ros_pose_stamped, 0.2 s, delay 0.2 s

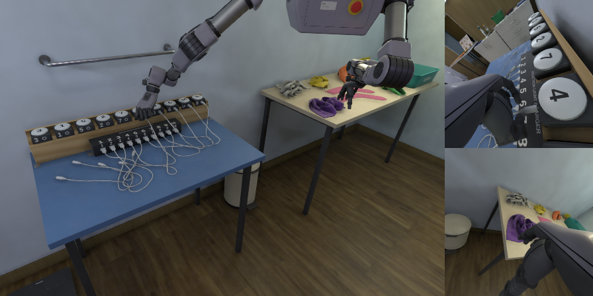R 190 -250 205, 0 0 -100, 100 0 0, 96, tips 15 -12 123, 26 105 124, 5 106 125, -16 106 122, -40 102 103. L 101 734 105, 4 -5 -100, 88 -46 6, 10, tips 15 -29 108, 22 -64 110, 5 -43 74, -11 -40 66, -27 -38 60. Base. Camera -1060 369 695, 84 -1 -54, 1 -100 4
right_pose: {position: {x: 0.1903, y: -0.2503, z: 0.2049}, orientation: {x: 0.707, y: 0.707, z: 0.000, w: 0.000}}
right_gripper: {position: 0.0960}
right_thumb: {thumb_x: 0.0150, thumb_y: -0.0121, thumb_z: 0.1231}
right_index: {index_x: 0.0259, index_y: 0.1054, index_z: 0.1244}
right_middle: {middle_x: 0.0050, middle_y: 0.1063, middle_z: 0.1253}
right_ring: {ring_x: -0.0161, ring_y: 0.1062, ring_z: 0.1217}
right_little: {little_x: -0.0397, little_y: 0.1020, little_z: 0.1032}
left_pose: {position: {x: 0.1015, y: 0.7336, z: 0.1052}, orientation: {x: 0.856, y: 0.516, z: 0.005, w: 0.034}}
left_gripper: {position: 0.0097}
left_thumb: {thumb_x: 0.0147, thumb_y: -0.0288, thumb_z: 0.1079}
left_index: {index_x: 0.0224, index_y: -0.0637, index_z: 0.1097}
left_middle: {middle_x: 0.0050, middle_y: -0.0434, middle_z: 0.0744}
left_ring: {ring_x: -0.0113, ring_y: -0.0404, ring_z: 0.0657}
left_little: {little_x: -0.0271, little_y: -0.0378, little_z: 0.0596}
base: {forward: 0.0000, left: 0.0000, turn_left: 0.000}

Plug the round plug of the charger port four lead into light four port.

right_pose: {position: {x: 0.1901, y: -0.2502, z: 0.2048}, orientation: {x: 0.707, y: 0.707, z: 0.000, w: 0.000}}
left_pose: {position: {x: 0.1144, y: 0.7421, z: 0.0995}, orientation: {x: 0.857, y: 0.515, z: 0.004, w: 0.031}}
left_gripper: {position: 0.0083}
left_thumb: {thumb_x: 0.0152, thumb_y: -0.0295, thumb_z: 0.1080}
left_index: {index_x: 0.0222, index_y: -0.0633, index_z: 0.1095}
left_middle: {middle_x: 0.0050, middle_y: -0.0430, middle_z: 0.0743}
left_ring: {ring_x: -0.0114, ring_y: -0.0404, ring_z: 0.0658}
left_little: {little_x: -0.0271, little_y: -0.0377, little_z: 0.0597}
base: {forward: 0.0001, left: 0.0000, turn_left: 0.000}
